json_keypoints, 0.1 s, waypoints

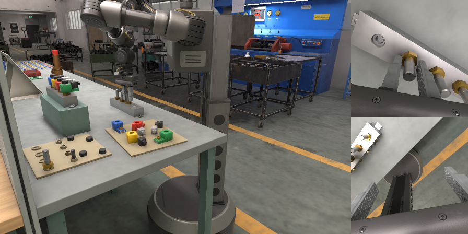R 334 -194 1163, 0 0 -100, 0 -100 0, 110. L 354 55 921, 0 0 -100, 77 -64 0, 26. Base. Camera 269 1306 1253, -12 -94 -33, -99 13 0
{"right": {"points": [334.0, -194.3, 1282.8, 334.2, -129.0, 1163.0, 334.3, -259.0, 1162.7]}, "left": {"points": [354.1, 55.0, 1040.7, 371.6, 40.6, 920.6, 336.3, 70.0, 920.8]}, "base": [0.0, 0.0, 0.000]}

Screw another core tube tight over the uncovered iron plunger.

{"right": {"points": [334.8, -194.0, 1283.5, 335.0, -128.7, 1163.6, 335.0, -258.7, 1163.3]}, "left": {"points": [353.5, 55.6, 1041.2, 376.7, 56.8, 921.2, 330.9, 54.3, 921.1]}}
